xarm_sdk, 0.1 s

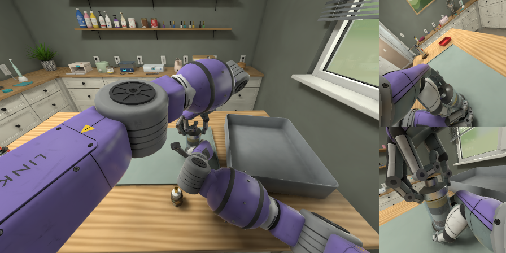R 589 -4 30, 64 40 -65, 60 -80 10, 57, tips 16 10 124, 24 77 125, 7 87 125, -10 43 56. L 587 -7 123, 0 0 -100, 1 -100 0, 55, tips 15 -11 124, 23 -82 126, 7 -81 126, -10 -40 66. Base. Head 1 35. Camera 179 1 435, 81 1 -58, 1 -100 0
right.set_servo_cartesian([589.3, -4.2, 29.5, 171.3, -48.6, 43.5])
right.set_gripper_position(502)
right.move_thumb(16.0, 10.2, 124.3)
right.move_index(24.4, 77.0, 125.5)
right.move_middle(6.8, 86.9, 125.3)
right.move_ring(-10.2, 43.0, 55.7)
left.set_servo_cartesian([587.4, -7.4, 123.2, 179.9, 0.2, 0.7])
left.set_gripper_position(487)
left.move_thumb(14.9, -11.3, 124.4)
left.move_index(23.4, -81.8, 125.6)
left.move_middle(6.7, -80.7, 125.6)
left.move_ring(-9.8, -40.5, 65.8)
base.move(0.0, 0.0, 0.0)
head.move(0.7, 35.5)

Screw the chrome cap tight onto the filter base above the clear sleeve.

right.set_servo_cartesian([589.7, -4.4, 26.7, 170.9, -48.3, 43.8])
right.set_gripper_position(369)
right.move_thumb(14.0, 38.2, 119.3)
right.move_index(22.6, 63.9, 123.5)
right.move_middle(6.6, 71.5, 122.3)
right.move_ring(-10.1, 42.1, 56.3)
left.set_servo_cartesian([588.7, -7.2, 123.2, 179.9, 0.2, -5.6])
left.set_gripper_position(457)
left.move_thumb(14.9, -10.2, 124.4)
left.move_index(23.4, -76.9, 125.6)
left.move_middle(6.7, -77.2, 125.6)
left.move_ring(-9.8, -40.5, 65.9)
head.move(0.7, 35.4)
